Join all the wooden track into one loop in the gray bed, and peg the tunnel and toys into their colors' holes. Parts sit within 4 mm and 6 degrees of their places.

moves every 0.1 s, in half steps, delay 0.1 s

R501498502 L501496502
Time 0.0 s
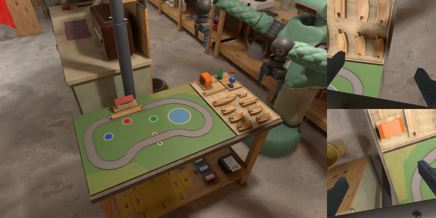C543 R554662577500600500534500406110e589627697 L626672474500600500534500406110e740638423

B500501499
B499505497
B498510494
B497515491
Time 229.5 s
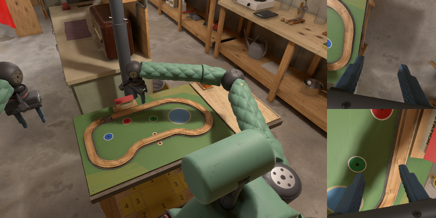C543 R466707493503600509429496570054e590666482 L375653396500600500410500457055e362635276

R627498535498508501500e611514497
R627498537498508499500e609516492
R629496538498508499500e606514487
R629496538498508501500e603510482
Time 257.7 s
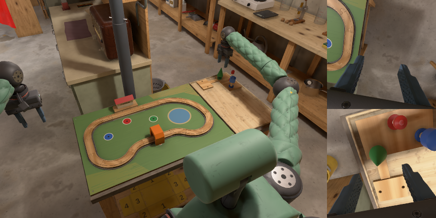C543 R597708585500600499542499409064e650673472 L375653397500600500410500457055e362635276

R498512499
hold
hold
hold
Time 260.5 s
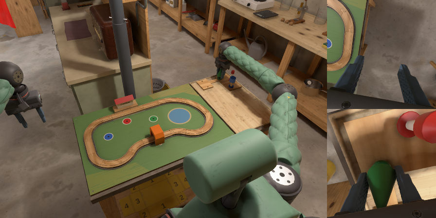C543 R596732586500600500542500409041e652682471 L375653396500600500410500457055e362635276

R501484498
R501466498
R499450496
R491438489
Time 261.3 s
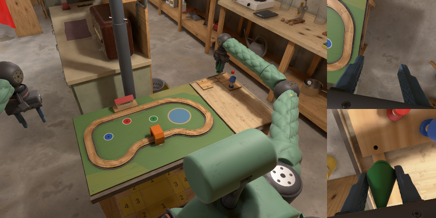C543 R589714580500600501542501409041e652677471 L376653396500600500410500457055e362635276

R406450416e488486505
R397466409e486496506
R398482407498500501500e481502509
R398496407e473506513
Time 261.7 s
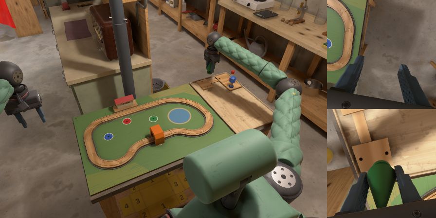C543 R569705562500600501542501409041e654673470 L375653396500600500410500457055e362635276

R399498412e466506515
R399498410e464502515
R399498410e460502515
R398498407
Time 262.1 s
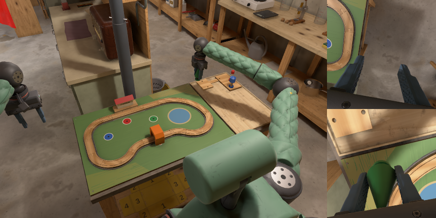C543 R548705544500600500542500409041e650673472 L375653396500600500410500457055e362635276

R398498407
R399498410
R401498410e437498521
R401498410e434494520
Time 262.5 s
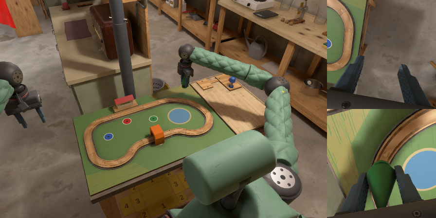C543 R525705525500600500542500409041e641674475 L375653396500600500410500457055e362636276

R401496410e423498521
R401502410e419504520
R403504413e413500518
R403518411
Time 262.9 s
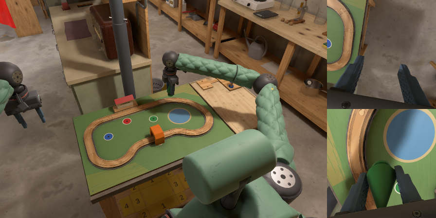C543 R504706506500600500542500409041e627672479 L375653396500600500410500457055e362635276

R405532412
R420544426
R437550444e433522507
R463556464
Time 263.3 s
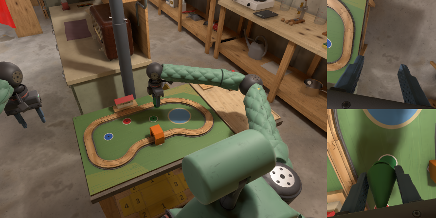C543 R484714489500600500542500409041e611675482 L375653396500600500410500457055e362635276

R483554480
R496548493
R501538498
R502524499
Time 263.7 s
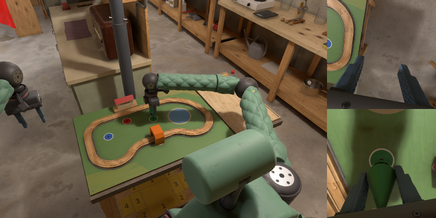C543 R480725486500600500542500409041e606680483 L375653396500600500410500457055e362635276

R502512499
R502504499
hold
hold
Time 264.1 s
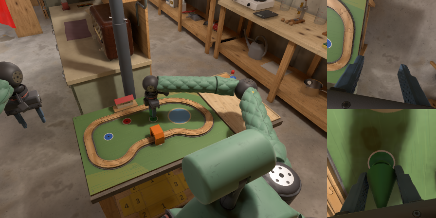C543 R480728486500600500542500409041e606682483 L375653396500600500410500457055e362635276

hold
hold
hold
R504498501
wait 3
R503502497
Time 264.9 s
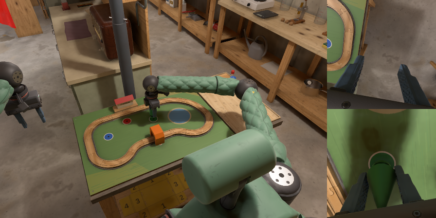C543 R480728486500600500542500409041e607682483 L375653396500600500410500457055e362635276

R503508497
R505512497
R502510499
R502510499
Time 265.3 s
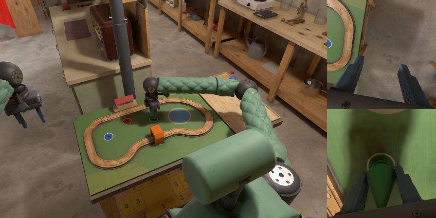C543 R481731486500600500542500409041e607683483 L375653396500600500410500457055e362635276

R502508499
R502508499502500501500
R502510499
R502512499
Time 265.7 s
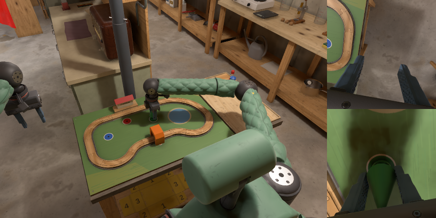C543 R480733486500600501542501409041e607684483 L375653396500600500410500457055e362635276

R502510499
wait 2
R502502499
R502498499500500500523
hold
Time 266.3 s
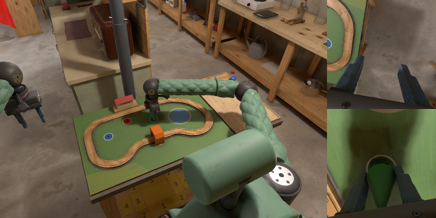C543 R480733486500600501542501409041e607685483 L375653396500600500410500457055e362635276

hold
hold
hold
R502492499
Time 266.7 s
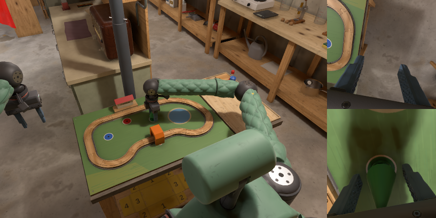C543 R480734486500600501542501409064e607685483 L375653396500600500410500457055e362635276

R502484499
R506466502e495484503
R511448505e500476500
R533436516e515472498
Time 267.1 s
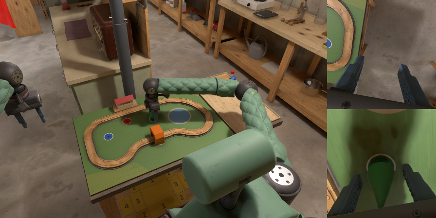C543 R481730486500600501542501409064e607683483 L375653396500600500410500457055e362635276

R558432530
R586430548
R605434560500500500496
R618442566e589480482
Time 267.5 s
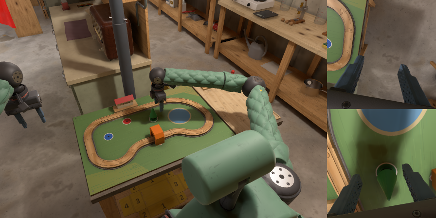C543 R492717492500600501542501409064e617677481 L375653396500600500410500457055e362635276

R618456566e587488480
R621470569e586498477
R618490568e580508476
R619498569e574508474
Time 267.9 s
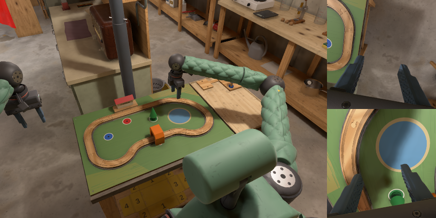C543 R517707506500600501542501409060e638674476 L375653396500600500410500457055e362635276

R621498569e573508471
R623496570e567508472
R619496569500500500500e558510473
R618498568e554504472
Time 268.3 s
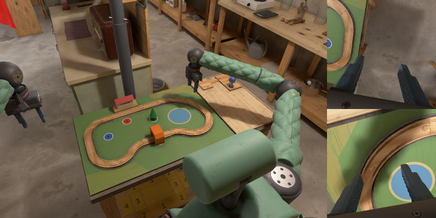C543 R543707521500600501542501409060e656675469 L375653396500600500410500457055e362635276

R621500569
R621498569
R621498569
R618498566e528502483
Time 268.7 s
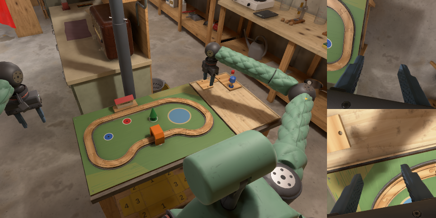C543 R568707536499600500542500409060e669676462 L375653396500600500410500457055e362635276

R619496569e523500486
R618496566e518500489
R614498565e511500493
R604500558e505502497
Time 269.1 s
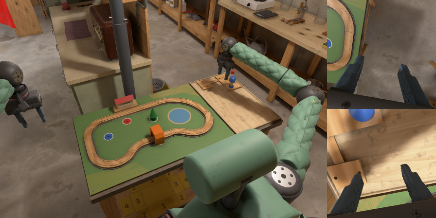C543 R593707550499600500542500409060e676676457 L376653396500600500410500457055e362635276

R580502547501500498500e498502501
R550512527
R527520514
R507516504
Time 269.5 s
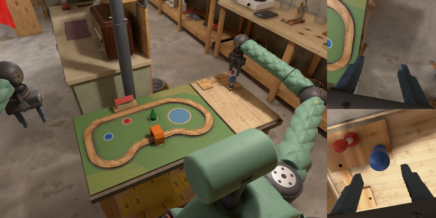C543 R612709561500600500542500409060e678676455 L376653397500600500410500457055e362635276

R502512499
hold
R499498498
hold
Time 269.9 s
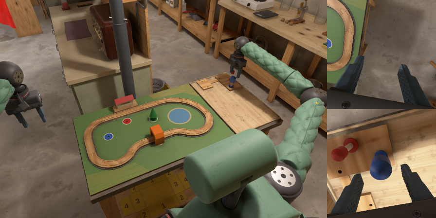C543 R613713561500600500542500409060e679678455 L376653397500600500410500457055e362635276

hold
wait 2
R499496498
R497494497
hold
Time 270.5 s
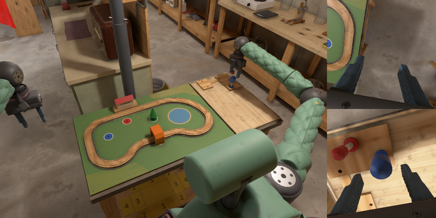C543 R612712562500600500542500409060e679678455 L376653397500600500410500457055e362635276

hold
hold
R501508498
R499522498
R499536498
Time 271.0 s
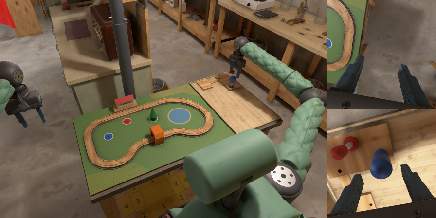C543 R612714561500600500542500409060e679678455 L376653396500600500410500457055e362635276

R499544498
R501540498
R501528498
R501512498
